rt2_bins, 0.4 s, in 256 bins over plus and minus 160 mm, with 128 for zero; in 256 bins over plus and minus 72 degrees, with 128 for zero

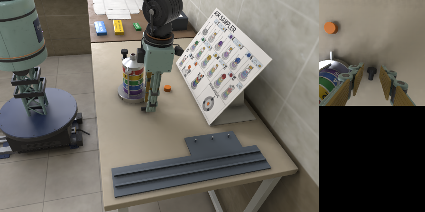R 594 -697 48, -6 1 -100, -6 -100 0, 42. Base. Camera 430 -1359 632, 22 72 -66, 97 -23 7

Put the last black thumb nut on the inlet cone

0 128 128 117 128 128 128 194 128 128 128
